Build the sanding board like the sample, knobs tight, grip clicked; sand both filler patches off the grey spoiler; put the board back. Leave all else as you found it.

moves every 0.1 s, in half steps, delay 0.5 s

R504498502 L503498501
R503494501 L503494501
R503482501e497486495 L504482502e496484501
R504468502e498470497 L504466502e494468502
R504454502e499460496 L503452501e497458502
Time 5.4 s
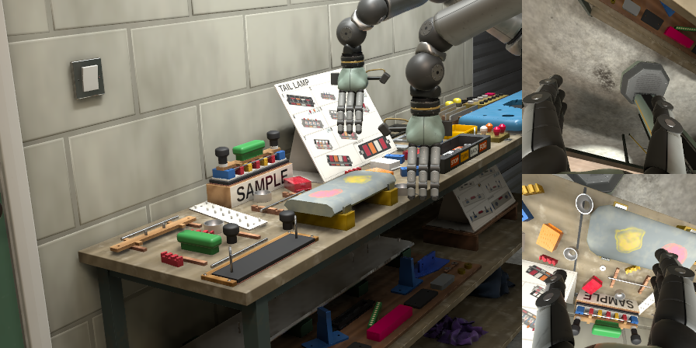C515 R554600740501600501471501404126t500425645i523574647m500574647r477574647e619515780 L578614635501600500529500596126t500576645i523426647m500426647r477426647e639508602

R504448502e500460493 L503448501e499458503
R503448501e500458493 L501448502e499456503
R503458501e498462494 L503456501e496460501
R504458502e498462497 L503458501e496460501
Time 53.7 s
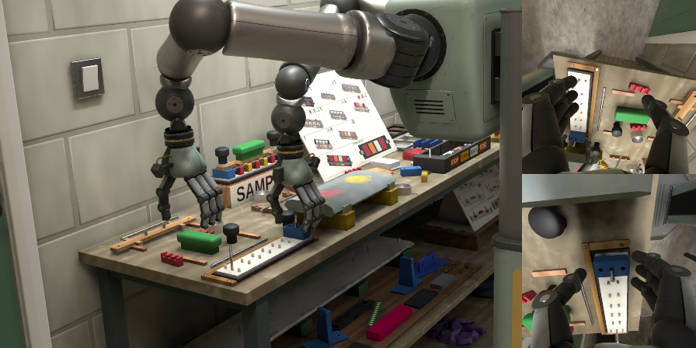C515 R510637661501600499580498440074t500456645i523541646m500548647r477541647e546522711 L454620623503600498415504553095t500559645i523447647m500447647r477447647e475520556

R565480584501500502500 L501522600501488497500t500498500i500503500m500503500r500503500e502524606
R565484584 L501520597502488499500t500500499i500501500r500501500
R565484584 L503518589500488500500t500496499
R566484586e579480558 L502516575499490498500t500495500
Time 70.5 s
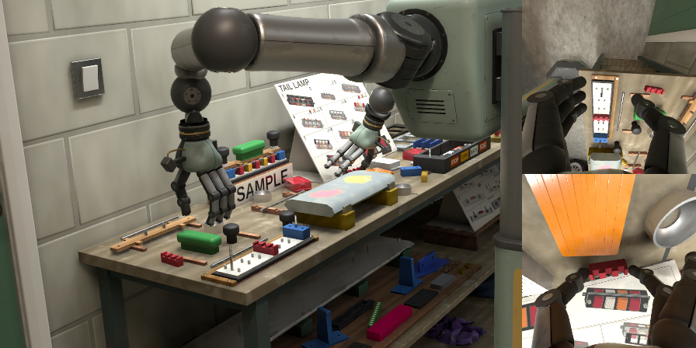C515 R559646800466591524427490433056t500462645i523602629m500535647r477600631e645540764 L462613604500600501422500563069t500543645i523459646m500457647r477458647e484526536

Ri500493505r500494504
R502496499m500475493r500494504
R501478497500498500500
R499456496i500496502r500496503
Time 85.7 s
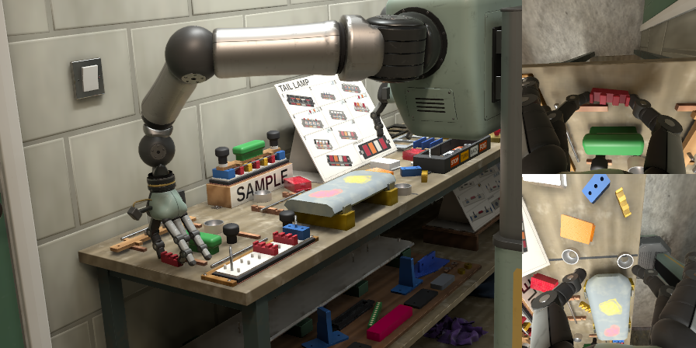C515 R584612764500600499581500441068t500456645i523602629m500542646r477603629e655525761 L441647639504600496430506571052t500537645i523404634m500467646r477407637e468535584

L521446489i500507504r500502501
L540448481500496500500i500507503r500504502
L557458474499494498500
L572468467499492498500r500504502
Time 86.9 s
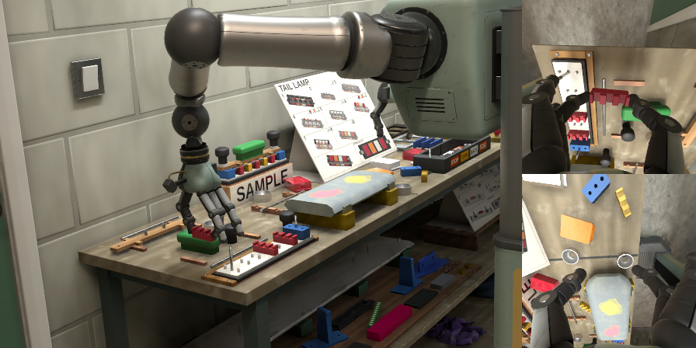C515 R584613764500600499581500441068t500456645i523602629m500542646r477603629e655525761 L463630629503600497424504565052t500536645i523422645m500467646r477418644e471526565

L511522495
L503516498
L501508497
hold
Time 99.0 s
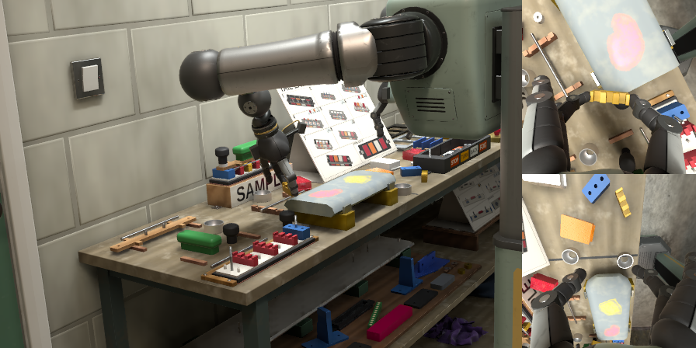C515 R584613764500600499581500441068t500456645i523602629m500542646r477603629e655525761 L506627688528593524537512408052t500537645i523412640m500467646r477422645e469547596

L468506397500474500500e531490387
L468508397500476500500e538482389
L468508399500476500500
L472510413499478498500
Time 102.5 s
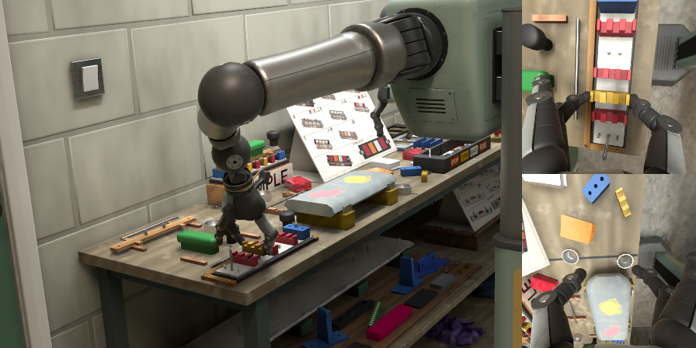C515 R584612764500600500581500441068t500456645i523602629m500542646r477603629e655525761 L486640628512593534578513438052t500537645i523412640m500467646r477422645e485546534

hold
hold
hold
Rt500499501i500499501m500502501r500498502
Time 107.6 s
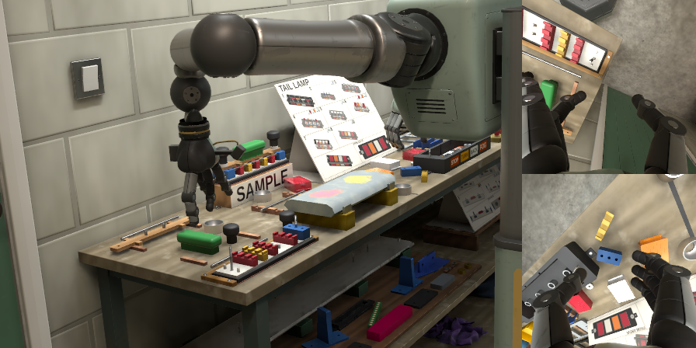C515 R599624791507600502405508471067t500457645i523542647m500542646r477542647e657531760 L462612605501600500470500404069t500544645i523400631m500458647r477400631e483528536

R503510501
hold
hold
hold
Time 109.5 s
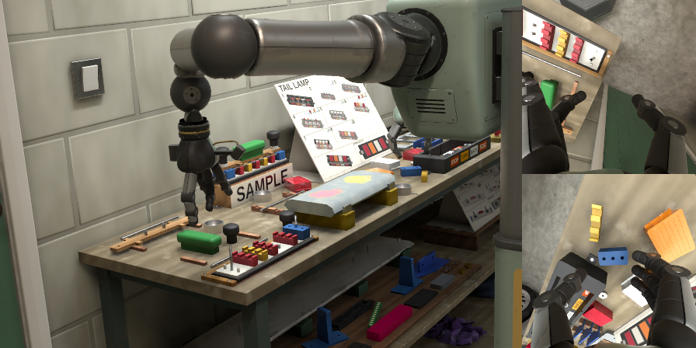C515 R601634794506600500400506499068t500457645i523542647m500542646r477542647e656533761 L462612605500600501470501405069t500544645i523400631m500458647r477400631e484528536

Rt500512500i500489500m500489500r500489500
Rt500502499i500501500m500499500r500500499
Rt500507498i500500499m500496499r500500499
Rt500513496i500498499m500492498r500498499
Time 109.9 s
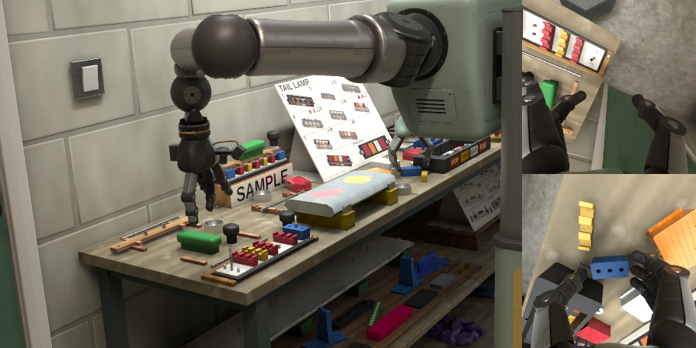C515 R600644794501600500400501499060t500460645i523538647m500538646r477537647e657537761 L462612605500600501470501405069t500544645i523400631m500458647r477400631e484528536

Rt500514496m500490498
Rt500516497i500493499m500486498r500493499
Ri500493499m500483497r500494499
R501496497m500482497
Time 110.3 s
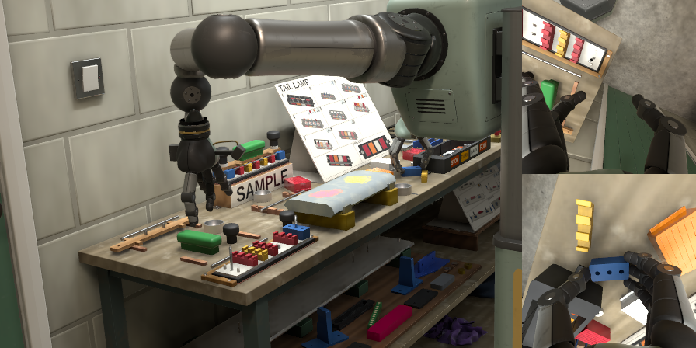C515 R600645794500600500400500499055t500464645i523531647m500536647r477530646e657538761 L462612605500600501470501405069t500544645i523400631m500458647r477400631e484528536

R501484497i500496499m500480497r500496500
R502468499
R501448497
R501432497
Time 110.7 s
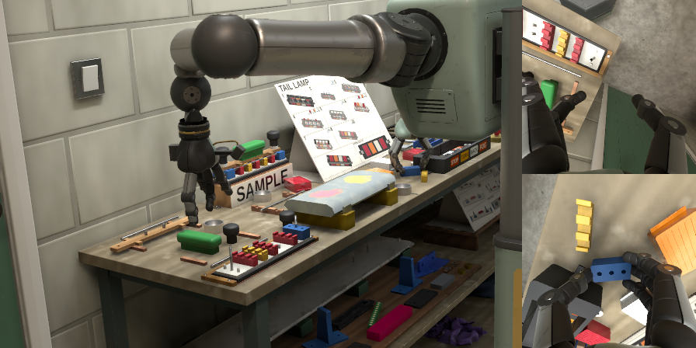C515 R600645794500600500400500499052t500468644i523527646m500538647r477526645e657538761 L462612605500600501470501405069t500544645i523400631m500458647r477400631e484528536

R501418497
R501416497
R502432499
R502452499
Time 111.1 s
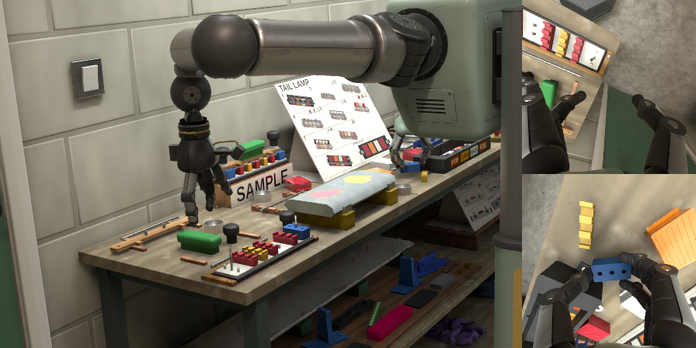C515 R600640794500600500400500499052t500468644i523523645m500539647r477522645e658538760 L462612605500600500470500405069t500544645i523400631m500458647r477400631e484528536

R501476497
hold
hold
R500498500
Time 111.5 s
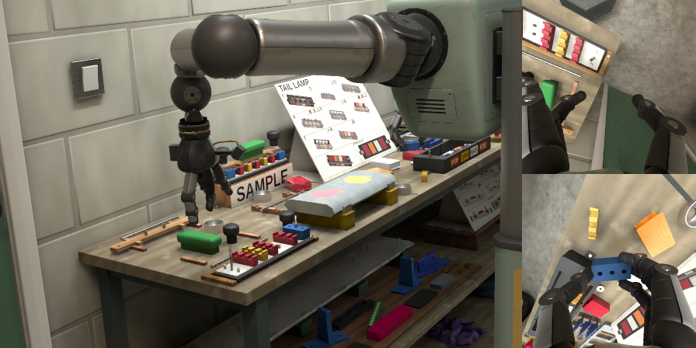C515 R599623793500600501400500499052t500469644i523523645m500539647r477521645e662536759 L462612605500600501470501405069t500544645i523400631m500458647r477400631e484528536

B500501500
B500508500
B500521500
B500535500
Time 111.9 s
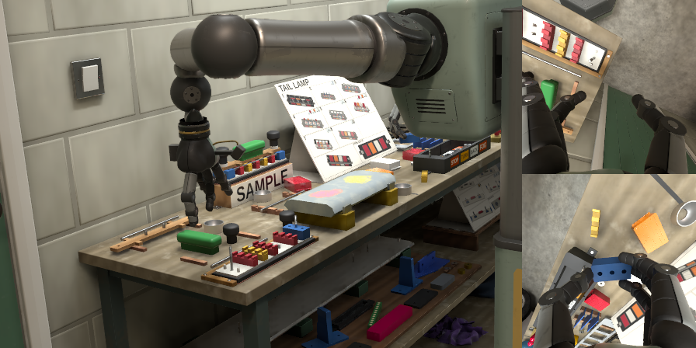C515 R600619793500600500400500499052t500469644i523523645m500539647r477521645e662535758 L462612605500600500470500405069t500544645i523400631m500458647r477400631e484528536

B501548500
B501556501
B501560501
B500559500
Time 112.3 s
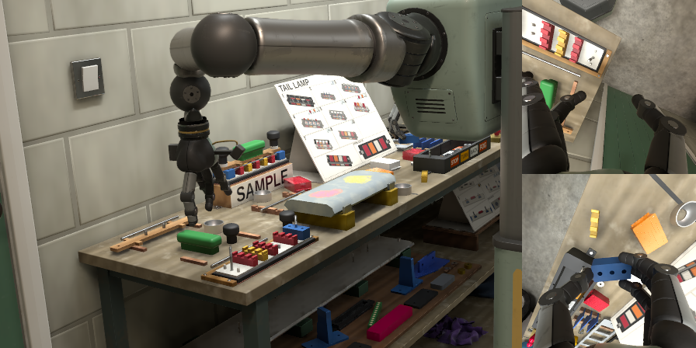C515 R599620793500600500400500499052t500469644i523523645m500539647r477521645e661535758 L461612604500600500470500405069t500544645i523400631m500458647r477400631e483528535

B501554500
R508502502 B501545500
B500534500
B500520500
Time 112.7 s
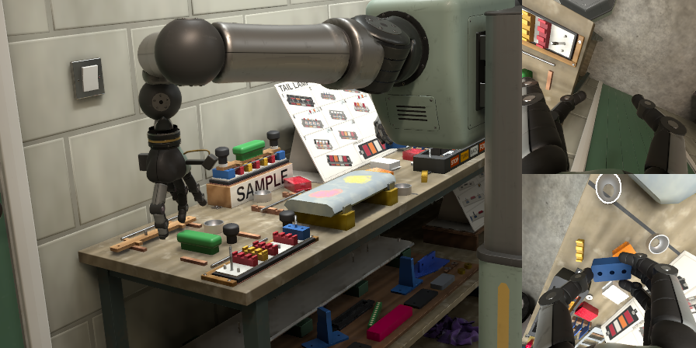C515 R582619772501600501400501499052t500469644i523523645m500539647r477521645e645535738 L445613583500600501470501404069t500544645i523400631m500458647r477400631e468528514

hold
hold
hold
hold
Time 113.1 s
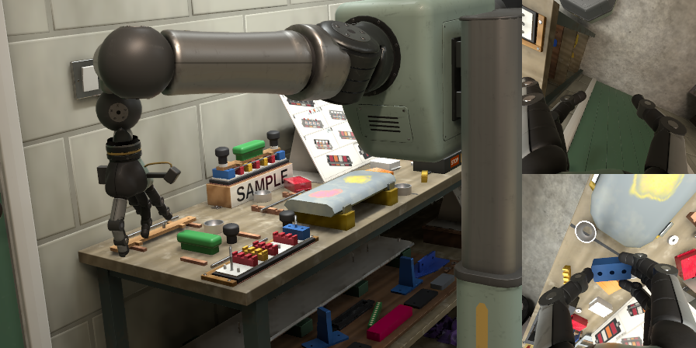C515 R571619757501600501400501499052t500469644i523523645m500539647r477521645e635535724 L434613568500600501470501405069t500544645i523400631m500458647r477400631e457528501

hold
hold
hold
hold
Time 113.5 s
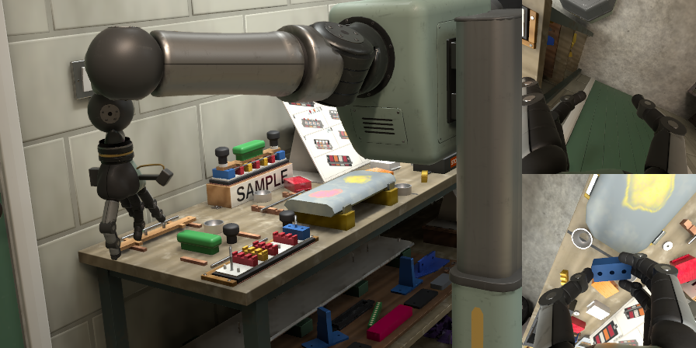C515 R570619755500600500400500499052t500469644i523523645m500539647r477521645e632535720 L432612566500600501470500405069t500544645i523400631m500458647r477400631e454528497

hold
R492500484500492500500 L494498487
R477498465500484500500 L481500472e510496486
R464496445500474500500e486488507 L468500454e516498480
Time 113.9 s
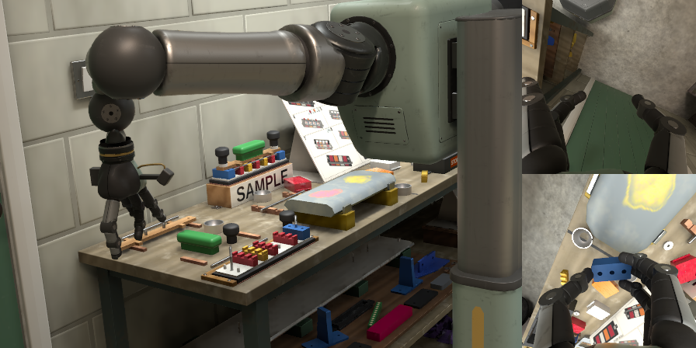C515 R569619755500600500400500499052t500469644i523523645m500539647r477521645e632535720 L432612566500600501470501405069t500544645i523400631m500458647r477400631e454528497

R454496430500468500500e479484509 L460500443e520496475
R450496423500464500500 L462500441e517500479
R449498421500462500500 L464500449e513498487
R448498424498462501500 L472500461e510494489
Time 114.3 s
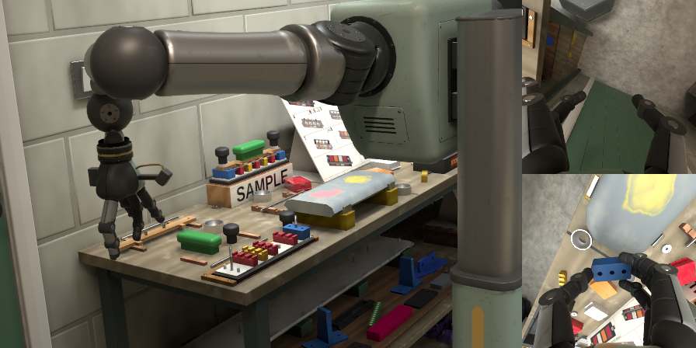C515 R568620753500600500400500495052t500469644i523523645m500539647r477521645e632535720 L431612564500600500470500405069t500544645i523400631m500458647r477400631e455529496

R448500424498462501500 L482498473
R450498423500462500500 L493498486
R450498423500464500500
R450498423498464501500
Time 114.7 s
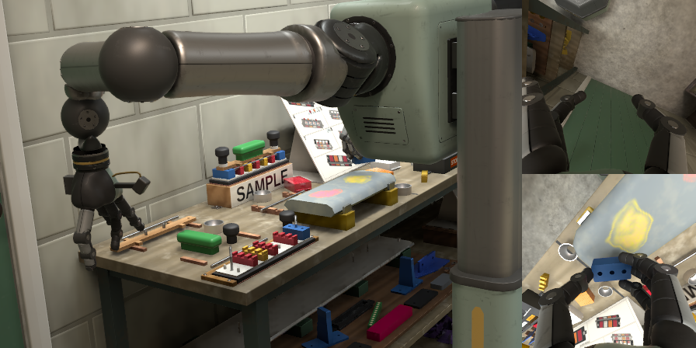C515 R557619736501600501406501467052t500469644i523523645m500539647r477521645e626532722 L422612552500600501470501405069t500544645i523400631m500458647r477400631e459528490

R450498423498462501500e433478511
R448498424499462503500e421460504
R448498424500462500500e413462502
R450498423500462500500e411476499
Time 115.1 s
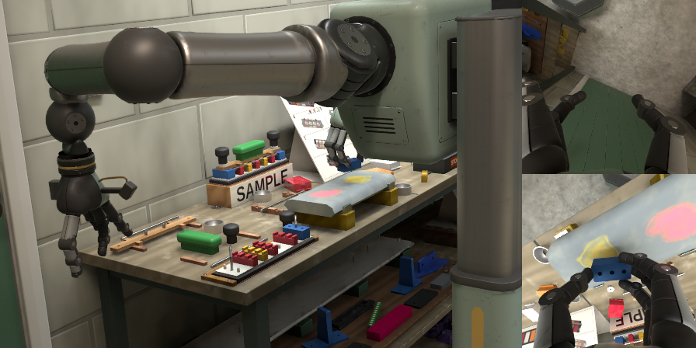C515 R547619721501600501417501445052t500469644i523523645m500539647r477521645e618530725 L419612548500600500470500404069t500544645i523400631m500458647r477400631e460529489

R450498423498464501500i500498500m500478496r500499500e413486495
R450498423498462501500e409484488
R450498423498462501500
R450498423498462501500
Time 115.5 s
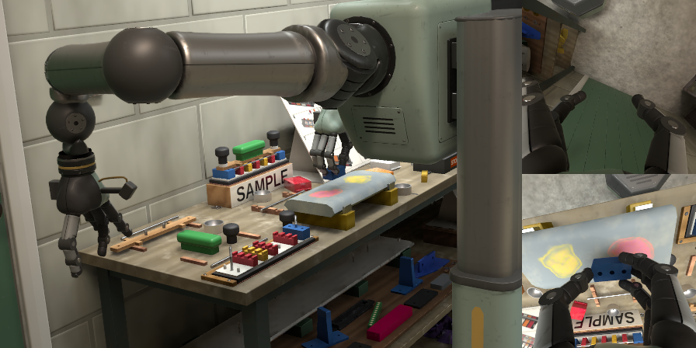C515 R535619705500600501435501424052t500469644i523523645m500539647r477521645e604524727 L419612548500600500470500404069t500544645i523400631m500458647r477400631e460529489

R451498425500462500500
R451498425501462502500
R449498426499464503500
R449500426498464501500e414494456
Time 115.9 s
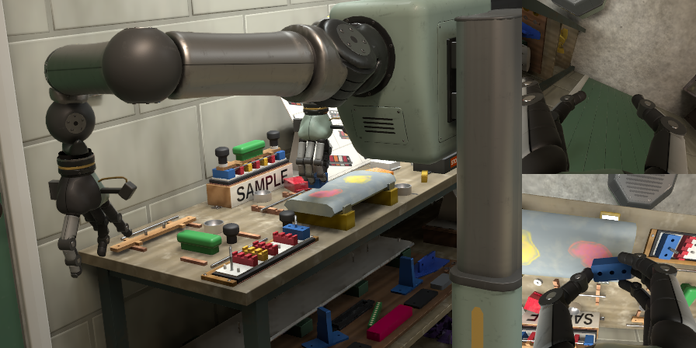C515 R524619688500600500459500409052t500468644i523521645m500538647r477521645e584519725 L419612548500600500470500404069t500544645i523400631m500458647r477400631e460529489

R451500425500462500500e415490450
R451498425500462500500e420494447
R451498425498462501500e428496444
R451498425498462501500e430498441
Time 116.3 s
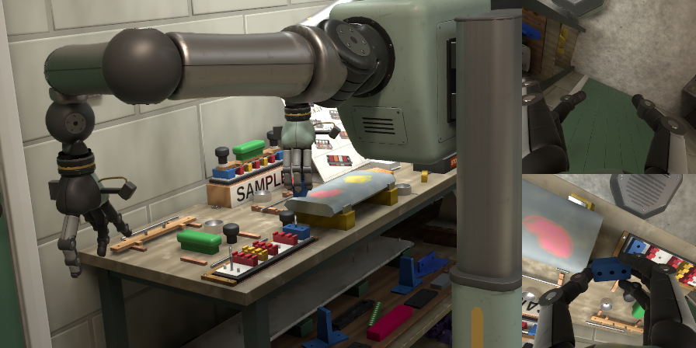C515 R511619670500600500490500401052t500468644i523521645m500538647r477521645e559518718 L419612548500600500470500404069t500544645i523400631m500458647r477400631e460529489

R452496426501464502500
R451496425501462502500
R452498426500462500500
R449500426498462501500
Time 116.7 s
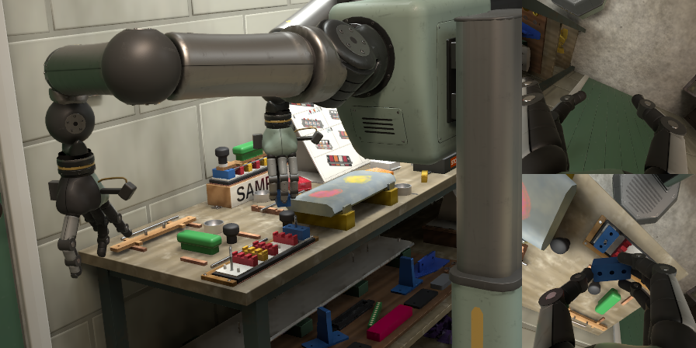C515 R501620655500600500515500401052t500468644i523521645m500538647r477521645e546516709 L419612548500600500470500404069t500544645i523400631m500458647r477400631e460529489

R451498425498464501500
R452498426501464502500
R454500430501464502500
R462504441501470502500
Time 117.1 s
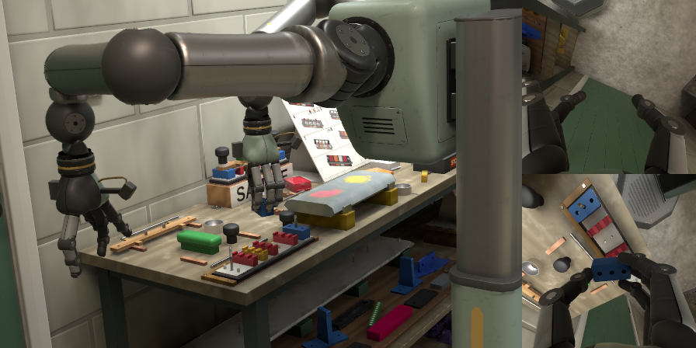C515 R490619639500600500542500409052t500468644i523521645m500538647r477521645e531516695 L419612548500600500470500404069t500544645i523400631m500458647r477400631e460529489

R469508453498476501500
R478514467498482501500
R485518477498488501500
R494518487501494502500
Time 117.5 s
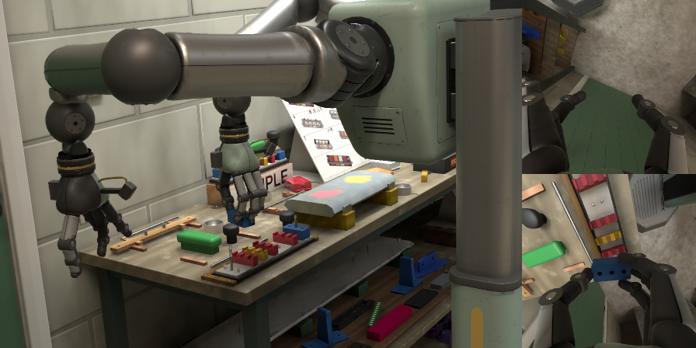C515 R479620622500600500565500424052t500468644i523521645m500538647r477521645e520517679 L419612548500600500470500404069t500544645i523400631m500458647r477400631e460529489

R499518496501498502500
hold
R503502501
hold
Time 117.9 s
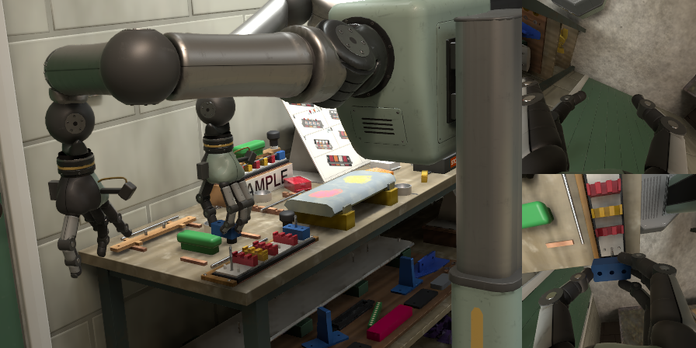C515 R472622613500600500577500436052t500468644i523521645m500538647r477521645e515518667 L419612548500600500470500404069t500544645i523400631m500458647r477400631e460529489

hold
hold
hold
hold
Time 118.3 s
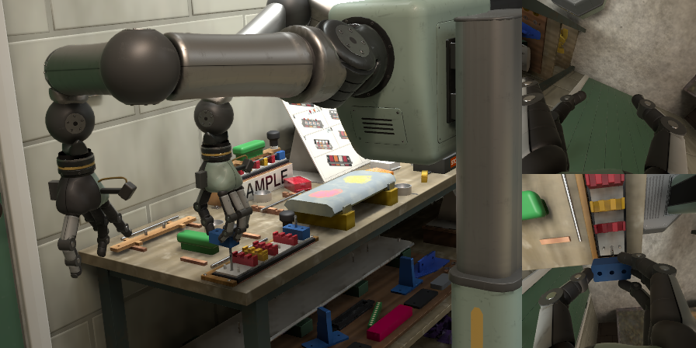C515 R472626611500600500578500438052t500468644i523521645m500538647r477521645e514521665 L419612548500600500470500404069t500544645i523400631m500458647r477400631e460529489

R504498502 L506496501
hold
hold
R504498499
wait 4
R504498502
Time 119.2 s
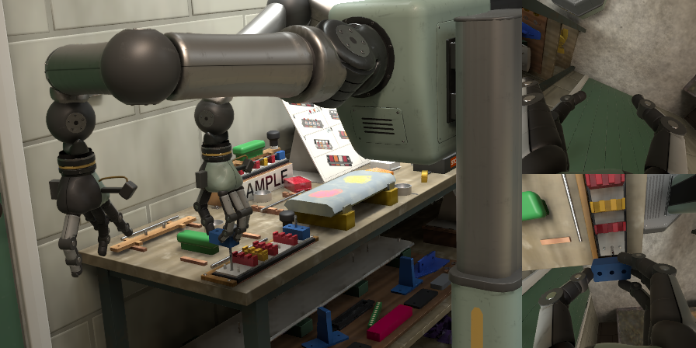C515 R472626612500600500578500438052t500468644i523521645m500538647r477521645e514521665 L419612548500600500470500404069t500544645i523400631m500458647r477400631e461529489

R508502505499498498500t500512498i500501500r500501500
R509504506496498498500
R512504507
R512502507497498499500t500512498m500480496 L503498501
R510504508
R509504506499498498500
R508506505
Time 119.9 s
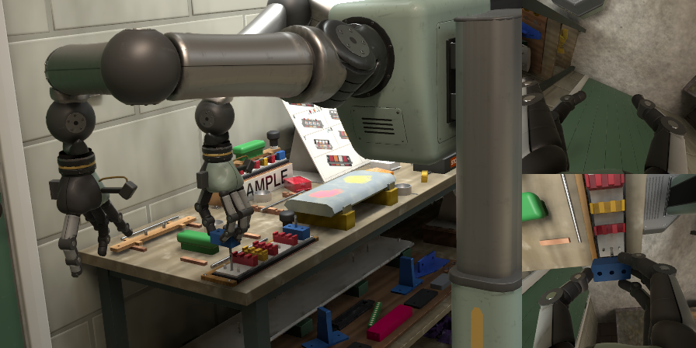C515 R472626612501600499579499438052t500468645i523521645m500538647r477521645e514521665 L419612548500600500470500404069t500544645i523400631m500458647r477400631e460529489

R506508501
R504508502498500501500
R503508501
R503510501
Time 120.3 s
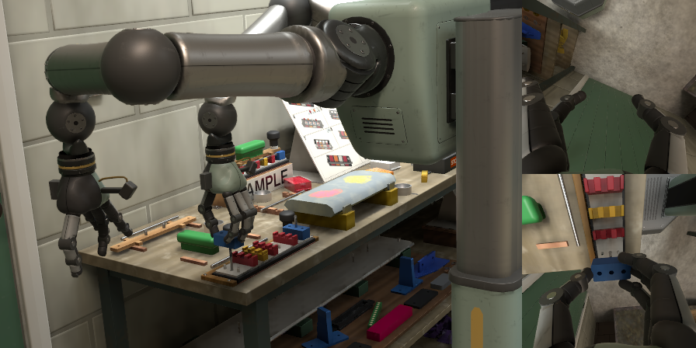C515 R474627614501600498579498439052t500468645i523522645m500538647r477521645e515522668 L419612548500600500470500404069t500544645i523400631m500458647r477400631e460529489

R504510499
R504508499
R503508501
R503510501
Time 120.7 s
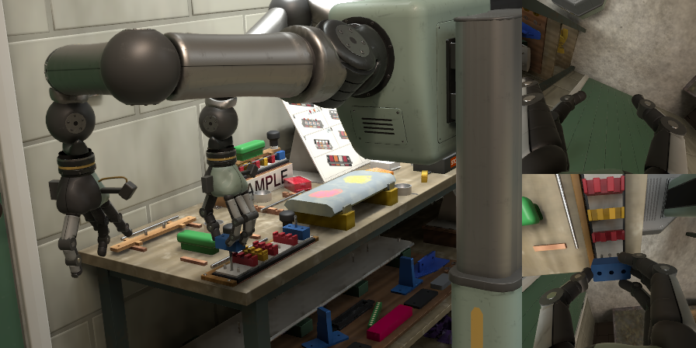C515 R474629614502600497580497440052t500468645i523522645m500538647r477521645e515523669 L419612548500600500470500404069t500544645i523400631m500458647r477400631e460529489

R503510501
R503508501
R503508501
R503510501
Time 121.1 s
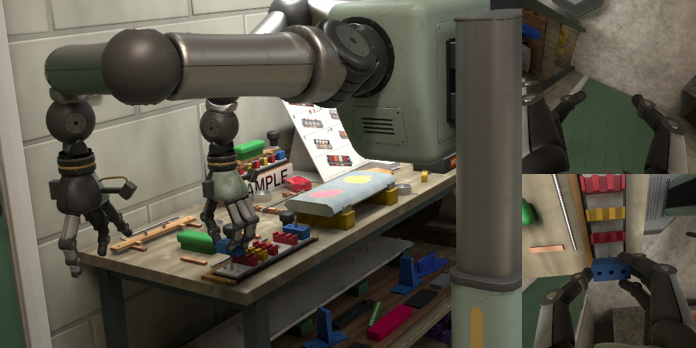C515 R474632614502600497580497440052t500468645i523522645m500538647r477521645e514525669 L419612548500600500470500404069t500544645i523400631m500458647r477400631e460529489

R503510501t500511498i500501501m500481496r500501500
R503508501
R503508501
R504510499
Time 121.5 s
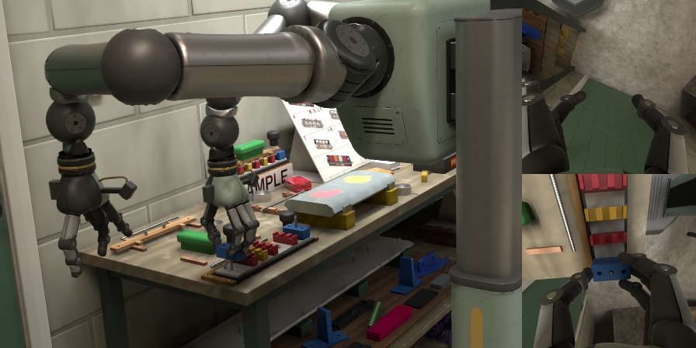C515 R474634614502600497580497440052t500468645i523522645m500538647r477521645e514526669 L419612548500600500470500404069t500544645i523400631m500458647r477400631e460529489

R504510499
R503508501
R503508501
R503508501
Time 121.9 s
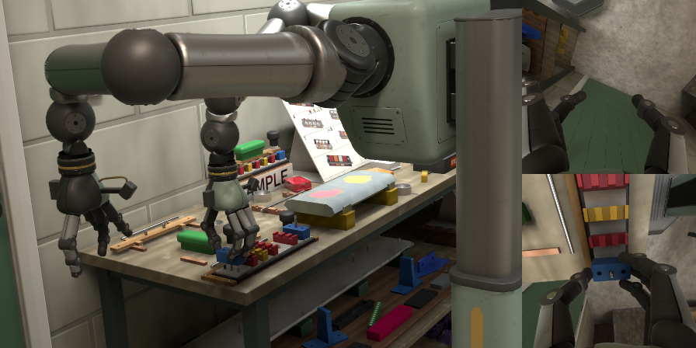C515 R474637614502600497580497440052t500467645i523523645m500538647r477522645e514528668 L419612548500600500470500404069t500544645i523400631m500458647r477400631e460529489

R504510502
R504508502
R503506501
hold
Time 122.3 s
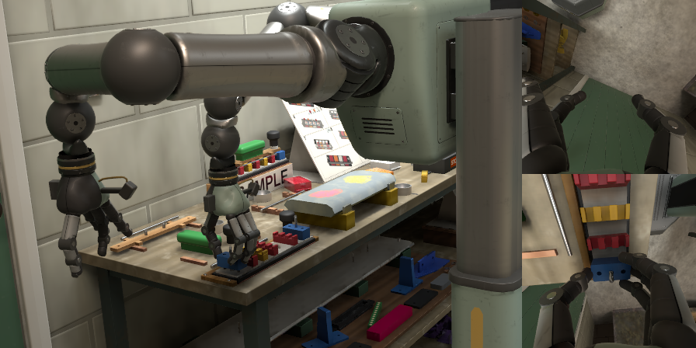C515 R474639614502600496580497440052t500467645i523523645m500538647r477522645e513530668 L419612548500600500470500404069t500544645i523400631m500458647r477400631e460529489

R503498501
hold
hold
hold
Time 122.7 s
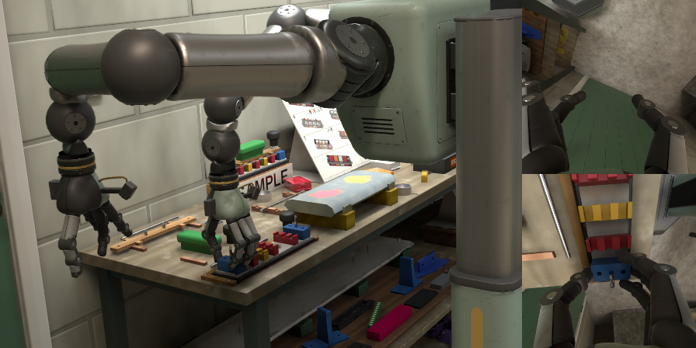C515 R474641614501600497580497440052t500467645i523523645m500538647r477522645e513531668 L419612548500600500470500404069t500544645i523400631m500458647r477400631e460529489

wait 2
Rm500482497
Rt500505499m500491499
R504500499500498500500t500499500m500500501
R504500499500500500500i500501500m500501500r500501500
Rt500499500
Rt500499500i500502500m500501499r500502500
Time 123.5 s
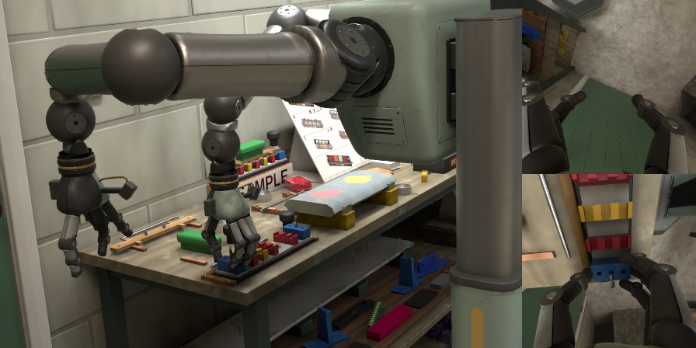C515 R474641614501600497580497440052t500467645i523523645m500538647r477522645e513531668 L419612548500600500470500404069t500544645i523400631m500458647r477400631e460529489

Rt500498500i500503500m500501500r500503500
Rt500495500i500507500m500505500r500507500
Rt500492500i500514501m500508500r500514501
Rt500492500i500515501m500508500r500515501
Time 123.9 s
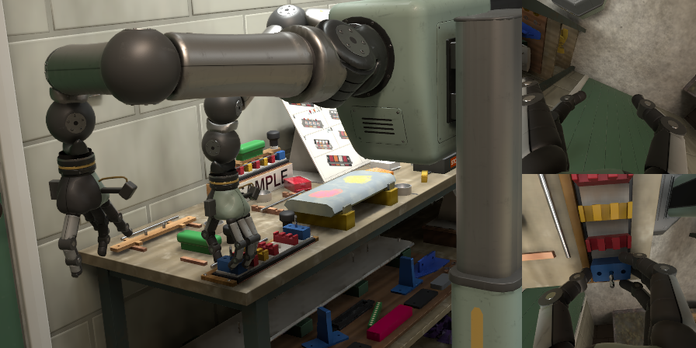C515 R475641614501600497580497440056t500466645i523523646m500540647r477523645e513531668 L419612548500600500470500404069t500544645i523400631m500458647r477400631e460529489

R503496501i500512501m500505500r500512501
R503488501m500501500
R503478501m500499500
R503468501m500498500
R503464501i500501500m500497500r500501500
